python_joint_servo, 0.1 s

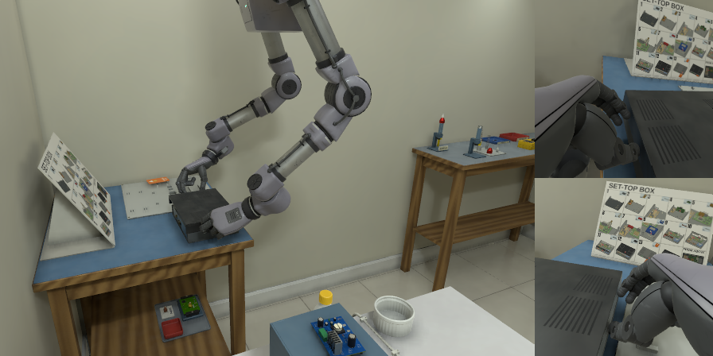R joints -27 6 90 75 -34 -53, 259 -153 61, 9 53 -85, 97 16 20, 36, tips 14 22 124, 23 73 125, 5 72 125, -11 40 66, -27 38 60. L joints -37 -1 85 115 -18 -69, 186 90 51, 30 -66 -69, -92 -39 -3, 36, tips 15 -22 124, 23 -73 125, 5 -72 125, -11 -40 66, -27 -38 60. Torso joints 719. Base. Camera 188 1105 566, -14 -93 -34, -99 15 1
right.servo_j([-0.475, 0.108, 1.571, 1.316, -0.589, -0.924])
right.gripper.move(0.036)
right.move_thumb(0.014, 0.022, 0.124)
right.move_index(0.023, 0.073, 0.125)
right.move_middle(0.005, 0.072, 0.125)
right.move_ring(-0.011, 0.040, 0.066)
right.move_little(-0.027, 0.038, 0.060)
left.servo_j([-0.649, -0.023, 1.485, 2.002, -0.322, -1.213])
left.gripper.move(0.036)
left.move_thumb(0.015, -0.022, 0.124)
left.move_index(0.023, -0.073, 0.125)
left.move_middle(0.005, -0.072, 0.125)
left.move_ring(-0.011, -0.040, 0.066)
left.move_little(-0.027, -0.038, 0.060)
torso.move(0.719)
base.move(0.000, 0.000, 0.000)

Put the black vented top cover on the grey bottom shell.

right.servo_j([-0.455, 0.119, 1.534, 1.360, -0.607, -0.947])
right.gripper.move(0.039)
right.move_thumb(0.015, 0.019, 0.124)
right.move_index(0.023, 0.075, 0.125)
right.move_middle(0.005, 0.073, 0.125)
left.servo_j([-0.639, -0.040, 1.478, 1.970, -0.323, -1.208])
left.move_thumb(0.017, -0.022, 0.124)
left.move_middle(0.005, -0.071, 0.125)
